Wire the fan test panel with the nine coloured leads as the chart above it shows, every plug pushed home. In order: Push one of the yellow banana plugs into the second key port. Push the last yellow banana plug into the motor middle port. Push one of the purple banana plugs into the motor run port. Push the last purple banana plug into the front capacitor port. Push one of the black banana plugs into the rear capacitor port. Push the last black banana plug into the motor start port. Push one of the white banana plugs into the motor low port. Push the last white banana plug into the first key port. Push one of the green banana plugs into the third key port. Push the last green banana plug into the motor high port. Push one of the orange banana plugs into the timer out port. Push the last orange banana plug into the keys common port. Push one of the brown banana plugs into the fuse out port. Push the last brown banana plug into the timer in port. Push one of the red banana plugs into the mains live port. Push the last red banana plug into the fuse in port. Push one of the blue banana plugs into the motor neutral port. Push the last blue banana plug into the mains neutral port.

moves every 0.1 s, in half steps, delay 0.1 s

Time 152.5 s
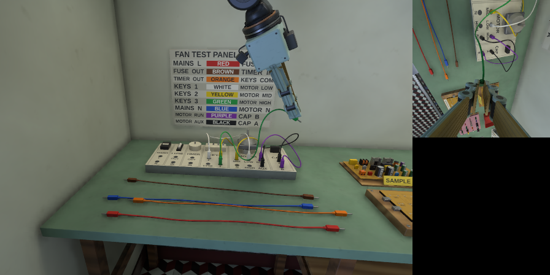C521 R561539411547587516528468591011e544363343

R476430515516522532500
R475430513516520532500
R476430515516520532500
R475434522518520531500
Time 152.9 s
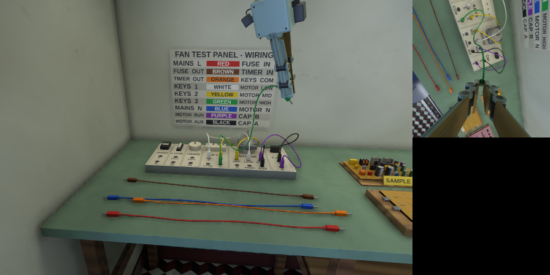C521 R556524413530593521549467581011e554351329

R474436531518520531500
R471444545518520531500
R470452557518520531500
R470466572518522531500
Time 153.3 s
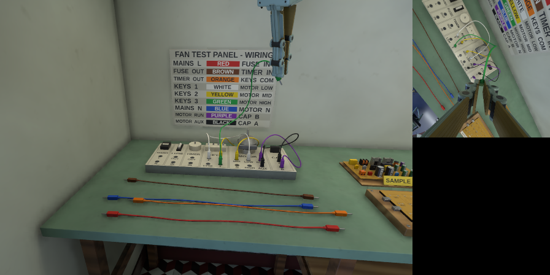C521 R551511419513595529567470568011e562344319

R471480580518522531500
R473492590520522531500
R476504595520524531500
R475520600519526529500
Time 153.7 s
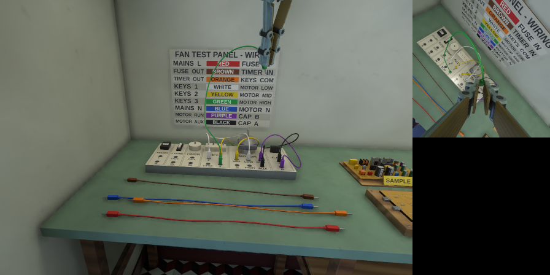C521 R544506435498592538582479553011e565345321

R478540601518526527500
R483564592515528524500
R490580578514528522500
R492584558510524518500
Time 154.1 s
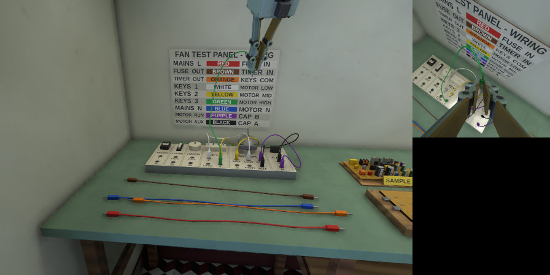C521 R540513455490587548594492534011e564353336

R497580538507520512500
R498570527506518508500
R498582512503520507500
R497602493498524505500
